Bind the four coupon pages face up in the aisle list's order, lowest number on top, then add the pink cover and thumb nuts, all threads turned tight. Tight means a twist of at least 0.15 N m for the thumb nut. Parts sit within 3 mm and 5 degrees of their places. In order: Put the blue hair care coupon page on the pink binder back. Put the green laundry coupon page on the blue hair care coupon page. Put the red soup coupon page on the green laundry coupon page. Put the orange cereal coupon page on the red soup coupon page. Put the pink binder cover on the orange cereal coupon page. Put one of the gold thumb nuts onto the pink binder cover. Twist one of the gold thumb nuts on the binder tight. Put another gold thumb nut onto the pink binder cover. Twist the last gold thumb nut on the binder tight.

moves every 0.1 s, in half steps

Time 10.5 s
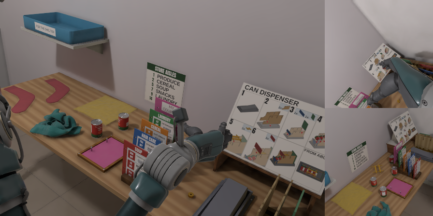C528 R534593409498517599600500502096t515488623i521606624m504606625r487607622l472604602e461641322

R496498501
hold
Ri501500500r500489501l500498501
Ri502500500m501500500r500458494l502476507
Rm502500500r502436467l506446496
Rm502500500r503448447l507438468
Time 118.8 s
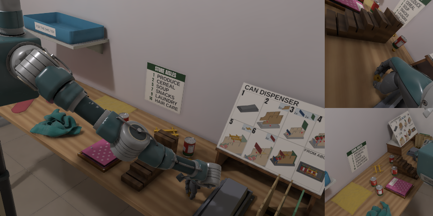C528 R549709465500600501485499599016t515531624i524562625m506562625r491540562l479540556e485624428

Rm500492497r500500497l500500498
hold
Rr499500497l500501498
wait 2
R496494501r500501499l500501498
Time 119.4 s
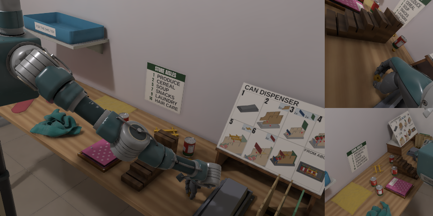C528 R549709465500600501485499599016t515531624i524562625m506562625r490540558l478541553e485624428

R494490500
R491476502
R486456504500498500500i498492497r500501499
R472436510500490500500
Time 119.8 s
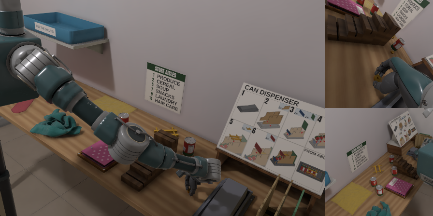C528 R548703466500600500484500599016t515531625i524561625m506562625r490541557l478542551e484622422

R454420522500480500500
R434416533500472500500t501516495r500502499
R417424542502462501500t501519494i499491497m500491496
R402438550502458501500t502521493i499490497m500490496e499464468
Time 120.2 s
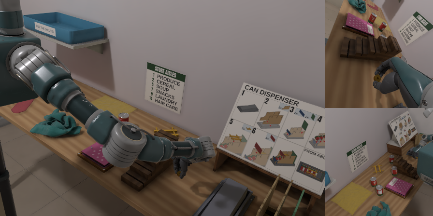C528 R533687473500600500462500592016t515531625i524561625m506562625r490543556l478542551e482613409

R392452555499456502500m500489496
R387462558499458502500
R384474559501458502500
R384482559501460502500
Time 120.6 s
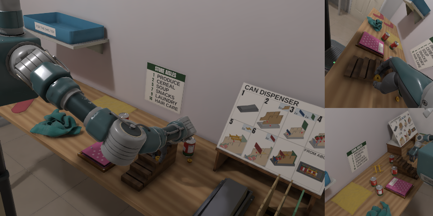C528 R509680485500600500435500576015t515531624i524561625m506561626r490543556l478542551e482609405

R382488561502462501500
R382492561500464500500
R382496559500464500500e509524534
R384502559499464502500
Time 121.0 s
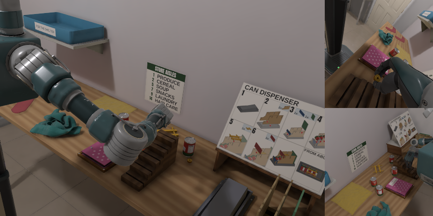C528 R485679498501600500417501556015t515531624i524561625m506561626r490543556l478542551e483613410

R384506559501464502500
R384512559502462501500
R382518559500460500500
R385524558500460500500
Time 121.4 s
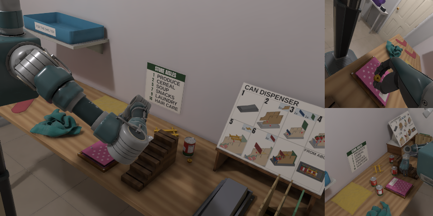C528 R460682511500600500405500530015t515531624i524561625m506561626r490543556l478542551e484623424

R387530558500460500500
R397536553500464500500e486546590
R410538544500470500500
R432534534502480501500
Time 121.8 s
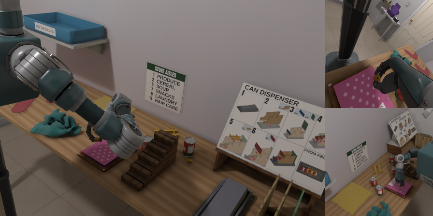C528 R440690521501600500400501506015t515531624i524561625m506561626r490543556l478542551e481634443

R452526521502488501500
R474514511
R489506503
hold
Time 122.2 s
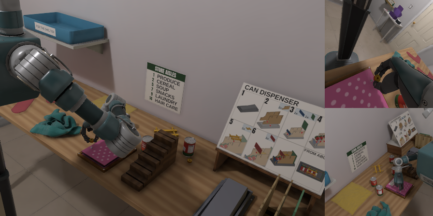C528 R435693523500600500400500502015t515531624i524561625m506561626r490543556l478542551e478637448

hold
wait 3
R500500500
hold
Rt503521492i498490496m499489495
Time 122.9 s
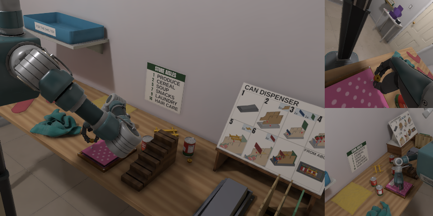C528 R436693523500600500400500503015t515531624i524561625m506561626r490543556l478542551e478637448

R498500499
hold
hold
R496504501
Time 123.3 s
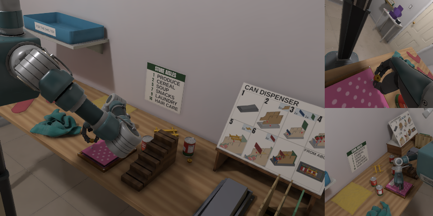C528 R436693523500600500400500503015t516531624i524561625m506561625r490543556l478542551e478637448

R495510503
R495518503
R495522503
R493518502
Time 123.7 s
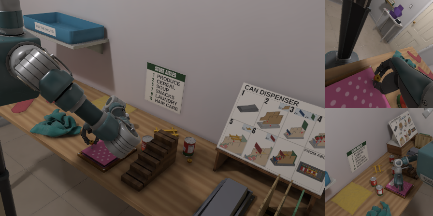C528 R435697524500600500400500503015t516531624i524561625m506561625r490543556l478542551e477638449

R496512501
R496506501
hold
hold
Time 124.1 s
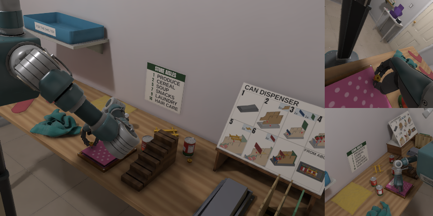C528 R435698524500600500400500503015t516531624i524561625m506561625r490543556l478542551e476639449

hold
R498500499
R500504500
R500506500
R498508501
R498508501t501520493i497489496
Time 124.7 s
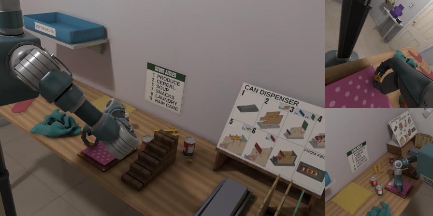C528 R435700524500600500400500503015t516531624i524561625m506561625r490543556l478542551e476639449

R498510501
R498510499
R498498499
hold
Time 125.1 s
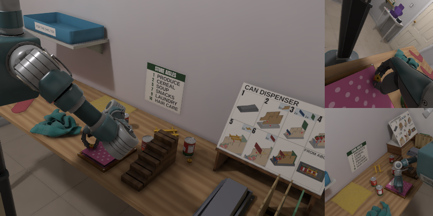C528 R435701524500600500400500503015t516531624i523562625m506561625r490543556l478542551e476640449

hold
hold
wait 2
R498498499500524500500
R500500500502552501500
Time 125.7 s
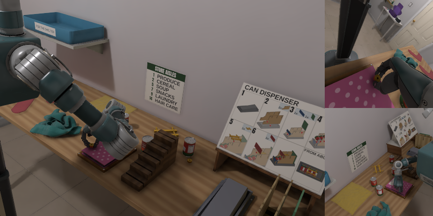C528 R435700524500600500400500509015t516531624i523561625m506561625r490543556l478542551e476640447

R498500499502580501500t500520494i499489497
R498500501500600500500
R498498501498606499500
R495498503500602500500
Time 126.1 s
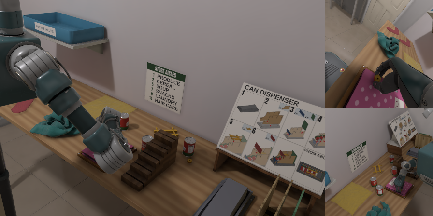C528 R436701524500600501428499569015t514531625i523561625m506561625r490543556l478542551e471642430

R495498503500602500500e428538433
R495498503500602500500
R494498505501606498500
R496498505499610498500
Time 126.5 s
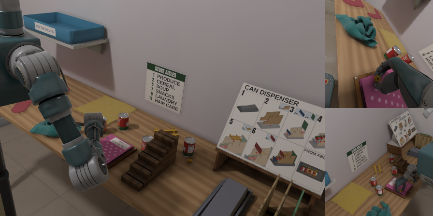C528 R435701524499600501494499600015t514530625i523560625m506561625r490543556l478542551e452652419

R499496504498614499500
R499498504498614499500t504521493i499492497m500491496
R499498504498614499500e326536551
R499500504498612499500e386524568
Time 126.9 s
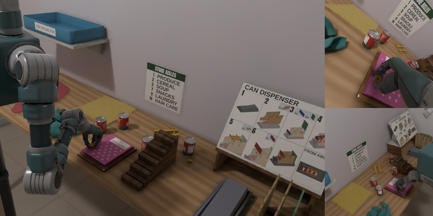C528 R435700524499600502570500572015t514530625i524560625m506561625r490543556l478542551e415663423

R499500504496612499500e448518583
R501498504498612499500e448514597
R500498506498612499500e441508606
R496498505498610501500t503516496i499494498m500493497e476506608
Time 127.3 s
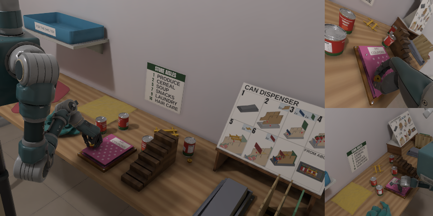C528 R436701524500600502600501498015t514530625i524560625m506561625r490543556l478542551e402666441

R496498505496592501500t501505499i499498499m500497499e519504591
R501498504496568501500t500499500i500501500m500501500
R499498504498538499500t501499500i500501500m500501500
Rt502499500i500502500m500502500
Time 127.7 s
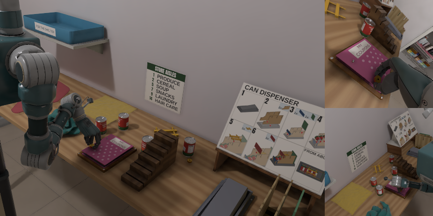C528 R436701524500600502586500449019t512528625i524560625m506563626r490543556l478542551e402666455

Rt502498499i500503500m500502499
Rt501495499i500506500m500505499r500499501l500499501
R498500501499500502500i500507500m500507499r500499502
Rt501497500m500505500r500498506l500498505
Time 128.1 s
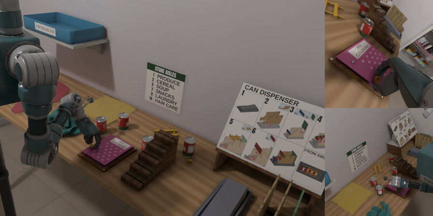C528 R436701525500600502586501448028t514524624i524566625m506568625r490542557l478541551e402666455

R496500501500498500500i500503500m500502500r500499504l500499504
R494498498500480500500t501500500r500497504l501498504e533506479
R492500493500454500500t500501500r500498503l501499504
R494500492500424500500r500499503l501500504
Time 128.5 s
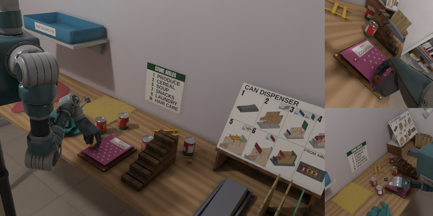C528 R435700524500600501593500462031t515523624i524569625m506570625r490539562l479539557e408666451

R495500496500402500500r500500502
R499500498500390500500r500500502
R499500498500388500500r500500502e617474409
R501500498502388501500r500501501
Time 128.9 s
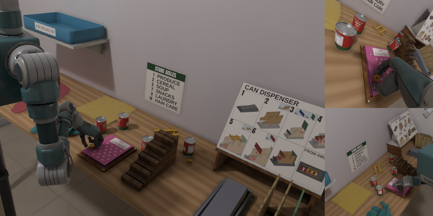C528 R435700524500600500593500537031t515524624i524569625m506570625r490539565l479539559e427664432

R500500500502386501500r500501501
R499500502502386501500e640434450
R499500502502388501500
R502500501502388501500
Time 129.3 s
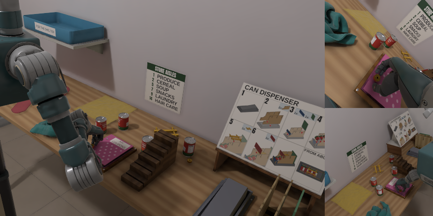C528 R435701524501600500535499594031t515524624i524569625m506570625r491540566l479539559e455651422

R499500502501388502500
R501498502501394502500
R503498503501402502500
R503498503501406502500
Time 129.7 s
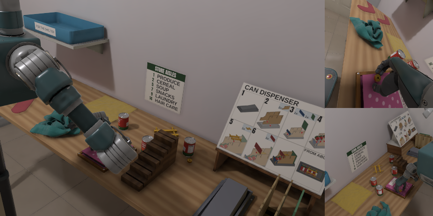C528 R435701523500600501459500591031t515524624i524569625m506570625r491540566l479539559e478634429

R503496505502410501500
R502496507502412501500
R498498506500406500500
R497498503499398502500
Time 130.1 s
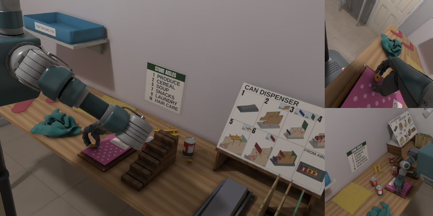C528 R436701524501600501411500546031t515524624i524569625m506570625r491540566l479539559e487624445

R496498505499392502500
R496498505500388500500
R496496505500402500500t500504500i500497500m500496500e485494598
R497496503498422499500
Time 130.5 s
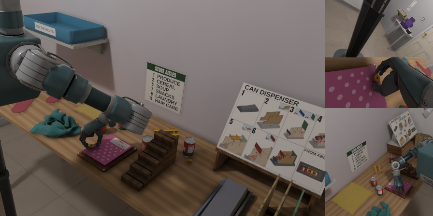C528 R435701524500600502404500472030t515525624i524569625m506570625r491540566l479539559e486624464

R497498503498452499500t500504500i500497500m500496500
R496500501500480500500t500504500i500496500m500496500
Rm500496500
Rt500503500i500496500m500496500
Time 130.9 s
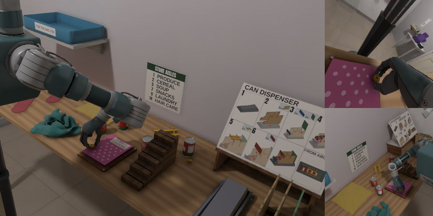C528 R435701525499600501412500452020t515529624i524565625m506564625r491540566l479539559e484623470

Rt500499500i500501500m500495500
R499500502499518498500t501504499i500499500m500498499
R500500500499544498500t501512497i499495499m500496498r500500497l500500498
R501500498500572500500t502517495i499491498m500493497
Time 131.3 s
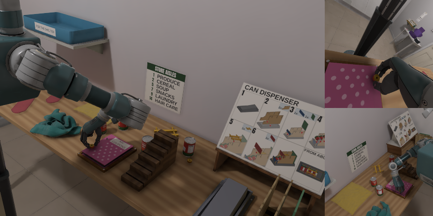C528 R435700525500600501406501465018t515531624i524565625m506563625r491540565l479539559e485623467

R499500498500596500500t501517495i498490497m500491496l501500497e517500409
R499500498500608500500r500500497
R499500498500608500500l501500498
R499500498500600500500r499500497l500500498
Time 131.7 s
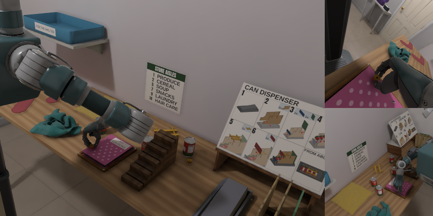C528 R436700524500600501407500537016t515533624i523564625m506563625r491540562l479539556e487624448

R496500499500588500500r499500497l500500498
R496500499500580500500
R496500499502578501500r500501497l500501498
R494500498502584501500
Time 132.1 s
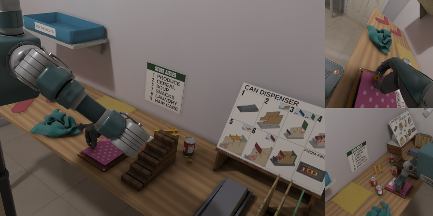C528 R436700524500600501446499584016t515532624i523564625m506563625r490540559l479540554e483628434

R494500498500590500500
R494500500498600499500i499491497r500501499l500501498
R494500500499608498500
R496500501501612498500
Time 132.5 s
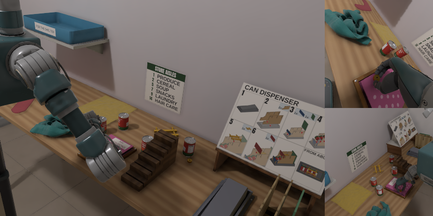C528 R435700524499600501514500599016t515532624i524563625m506563625r490541557l478541552e465645423

R495500503501614498500t502516494r500501499e372586510
R495498503498614499500
R495498503498614499500
R495498503498614499500e371552570
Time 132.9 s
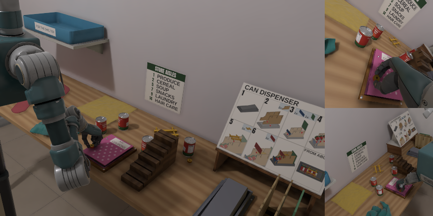C528 R435700524499600502583500556015t515532624i524563625m506563625r490542556l478541551e437661428

R494498505498612499500t502514495i499492497m500493497r499501500
R494498505498598499500t501506498i499497499m500497499r500501500
R493498502496578499500t500499500i500501500m500501500r500499500e426512568
R495498503496546499500i500501500r500499500
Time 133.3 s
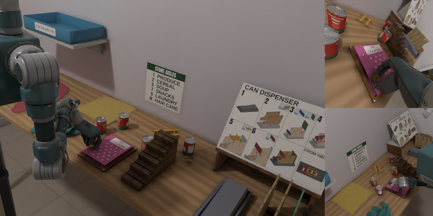C528 R435701524500600502599501489017t515531624i524564625m506563625r490542556l478541551e416666443

Rt500499500i500502500m500502500
R498500501500498500500t500498500i500502500m500502500
R496500501500490500500i500503500m500502500
R496500499500474500500i500501500
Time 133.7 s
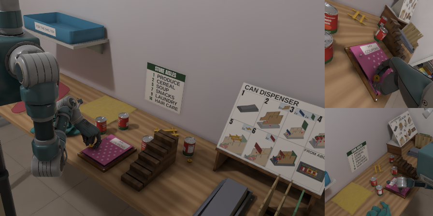C528 R435700524500600501599500484022t514529624i524566625m506566625r490542556l478541551e415667445

R498500499500452500500t501498500i500501500m500501500r500500502l500499502
R500500500500426500500t501498500m500501500r500499506l501498505e575488439
R501500498501404498500t500497501m500501500l500499504
R501500498502390501500m500501500e623460422
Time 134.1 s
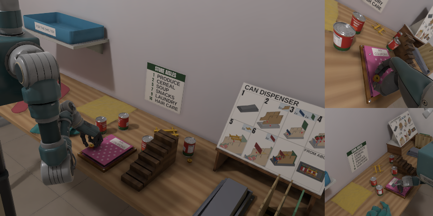C528 R435700524500600501594499534025t515527624i524567625m506567625r490541561l478540555e429664434

R499500498502386501500r500500502l500500502
R498500499502386501500r500500502e636430449
R498500499502386501500r500500502
R500500500499386502500r500500502l500500502
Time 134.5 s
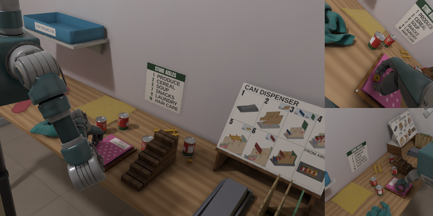C528 R435701524501600501538499593027t515525625i524567625m506568625r490541564l478540557e456651423

R500500500499386502500r500500502
R501498502501394502500
R501498502501404502500l501500501
R499498502501410502500
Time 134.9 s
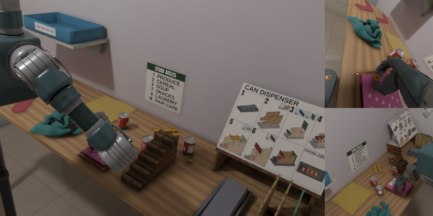C528 R435701524501600501462500592027t515525625i524567625m506568625r490540566l478540559e479633429

R501498502501412502500e570420581
R501498502502416501500l500499501
R501498504500414500500
R497498503500406500500
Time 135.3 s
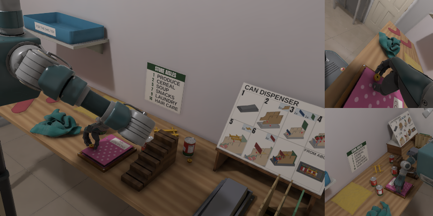C528 R436701524501600501415500552027t515525625i524568625m506568625r490540566l479539560e489621445

R497496503499400502500
R497498503499394502500
R497498503500394500500t500505500i500497500m500496500e485496600
R495500503500410500500t500506500i500496500m500495500
